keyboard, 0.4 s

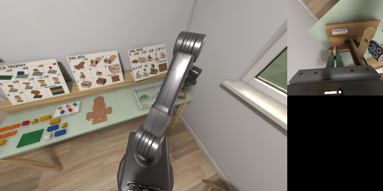R 391 606 682, 7 93 37, -98 0 19, 6. Base. Camera 711, 0 73 68, 100 0 0

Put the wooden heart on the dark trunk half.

> f9 x6
